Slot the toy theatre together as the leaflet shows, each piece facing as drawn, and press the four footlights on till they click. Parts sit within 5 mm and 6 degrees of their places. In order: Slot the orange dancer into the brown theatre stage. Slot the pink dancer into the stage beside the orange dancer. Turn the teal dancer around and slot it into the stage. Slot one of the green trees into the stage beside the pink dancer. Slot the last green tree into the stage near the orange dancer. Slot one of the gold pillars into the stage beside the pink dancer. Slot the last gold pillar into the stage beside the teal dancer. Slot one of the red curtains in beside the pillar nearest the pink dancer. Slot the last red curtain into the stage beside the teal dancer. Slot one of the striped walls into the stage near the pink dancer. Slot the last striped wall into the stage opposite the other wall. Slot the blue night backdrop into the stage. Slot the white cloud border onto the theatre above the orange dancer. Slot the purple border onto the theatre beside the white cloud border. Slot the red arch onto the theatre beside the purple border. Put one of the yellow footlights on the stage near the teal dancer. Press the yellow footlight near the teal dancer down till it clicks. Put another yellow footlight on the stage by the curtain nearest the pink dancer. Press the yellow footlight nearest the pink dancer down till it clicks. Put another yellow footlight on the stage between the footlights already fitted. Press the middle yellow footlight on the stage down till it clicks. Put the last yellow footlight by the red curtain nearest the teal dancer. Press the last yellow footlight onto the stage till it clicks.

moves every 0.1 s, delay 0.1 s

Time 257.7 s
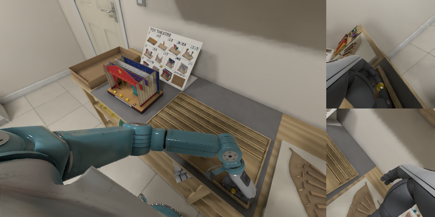C549 R611563260500600500548500588096t515488623i521606624m504606625e621568196 L564643271497600496423500564005t517469607i518440608m507457574e479592300 E528549

L500499500
L500495500t501497499i501504499m500500497
L500492500m500500497
L500491500m500500497
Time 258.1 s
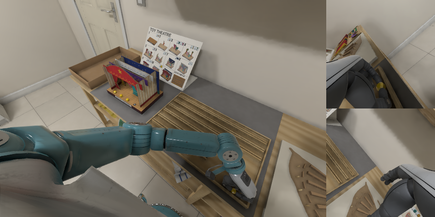C549 R611563260500600500548500588096t515488623i521606624m504606625e621568196 L564641271497600496423500564004t518468606i518440608m507457571e479592301 E528549

L500489500t500498499m500500497
L500486500
L500488500m500500497
hold
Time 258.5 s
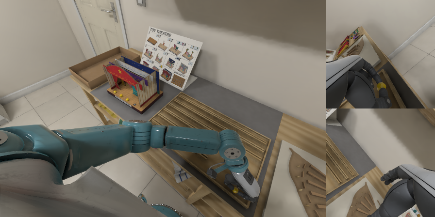C549 R611563260500600500548500588096t515488623i521606624m504606625e621568196 L564636271497600496423500564004t518468606i519440608m507456568e479591302 E528549

hold
L500500500m500499498
hold
L496499503500498500500
L489499509500494500500
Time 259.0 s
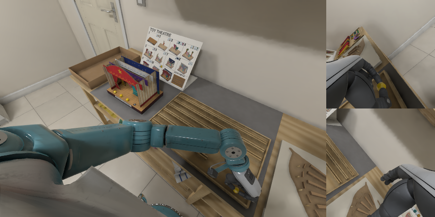C549 R611563260500600500548500588096t515488623i521606624m504606625e621568196 L564635271497600496423500564005t518468606i519440608m507456564e479590302 E528549

L481500516500489500500
L474500521500485500500
L470499524500482500500
L469499525500481500500
